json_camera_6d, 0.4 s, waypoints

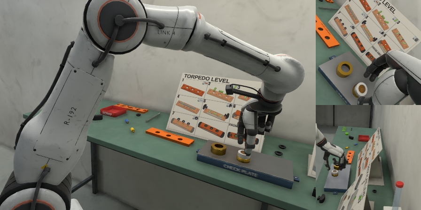R 298 132 733, -5 96 27, 23 -26 94, 55, tips 21 28 177, 34 104 178, 9 104 178, -14 57 93, -30 56 84. Base. Camera 1205, 5 -96 -28
{"arm": {"position": [0.298, 0.132, 0.733], "rotation": [-0.973, -0.106, 0.205, 0.226, -0.258, 0.939], "gripper": 0.055, "thumb": [0.021, 0.028, 0.177], "index": [0.034, 0.104, 0.178], "middle": [0.009, 0.104, 0.178], "ring": [-0.014, 0.057, 0.093], "little": [-0.030, 0.056, 0.084]}, "base": [0.000, 0.000, 0.000]}

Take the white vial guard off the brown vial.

{"arm": {"position": [0.297, 0.137, 0.734], "rotation": [-0.973, -0.102, 0.207, 0.227, -0.256, 0.940], "gripper": 0.046, "thumb": [0.021, 0.033, 0.177], "index": [0.034, 0.098, 0.178], "middle": [0.009, 0.099, 0.178], "ring": [-0.014, 0.057, 0.093], "little": [-0.030, 0.056, 0.085]}, "base": [0.000, 0.000, 0.000]}
